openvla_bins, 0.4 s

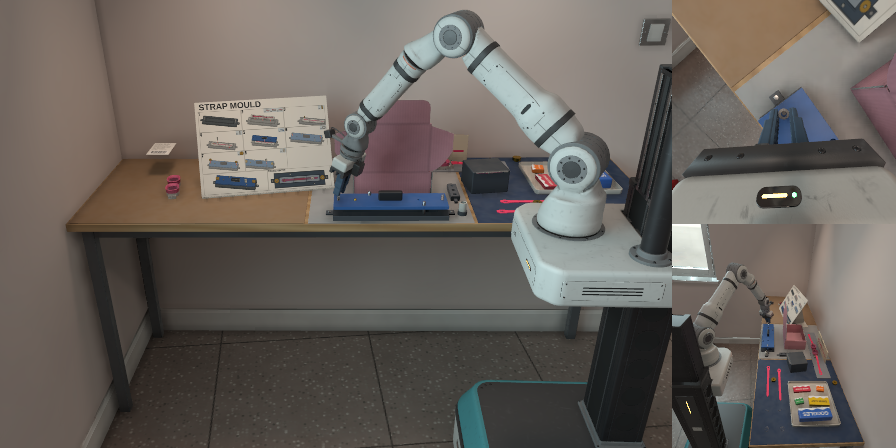R 11 -100 1874, -25 77 59, 54 -39 74, 15. Base. Camera 839, -1 -89 -45

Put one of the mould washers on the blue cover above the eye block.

128 131 130 128 128 128 0 128 128 128
